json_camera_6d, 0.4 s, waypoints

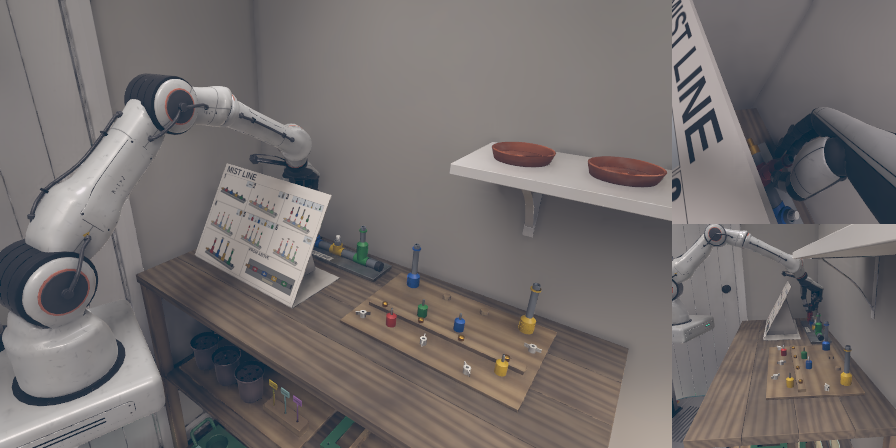R -135 -42 1360, -2 91 42, 4 -42 91, 22, tips 21 45 177, 33 88 178, 9 88 178, -14 57 94, -31 56 84. Base. Camera 639, 2 -91 -41
{"arm": {"position": [-0.135, -0.042, 1.360], "rotation": [-0.999, -0.032, 0.029, 0.040, -0.418, 0.908], "gripper": 0.022, "thumb": [0.021, 0.045, 0.177], "index": [0.033, 0.088, 0.178], "middle": [0.009, 0.088, 0.178], "ring": [-0.014, 0.057, 0.094], "little": [-0.031, 0.056, 0.084]}, "base": [0.000, 0.000, 0.000]}

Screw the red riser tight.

{"arm": {"position": [-0.135, -0.042, 1.360], "rotation": [-0.997, -0.045, 0.058, 0.072, -0.415, 0.907], "gripper": 0.010, "thumb": [0.021, 0.051, 0.177], "index": [0.033, 0.082, 0.178], "middle": [0.009, 0.081, 0.178], "ring": [-0.014, 0.057, 0.094], "little": [-0.030, 0.056, 0.084]}, "base": [0.000, 0.000, 0.000]}
